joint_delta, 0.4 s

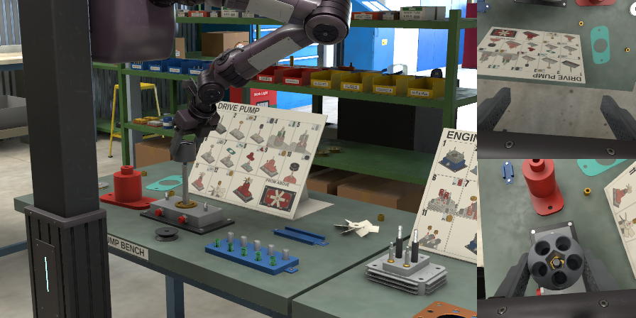R joints 70 47 -120 130 -21 -28 -119, 257 -2 198, 8 57 -82, 99 -14 0, 60. L joints 141 14 -125 87 -75 49 154, 505 90 550, 0 0 -100, 0 100 0, 110. Torso joints 921. Base. Camera -911 -1269 574, 72 66 -23, 68 -74 -1

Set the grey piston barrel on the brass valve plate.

R428455461389603527414487 L500501500501500499501500 B500500500
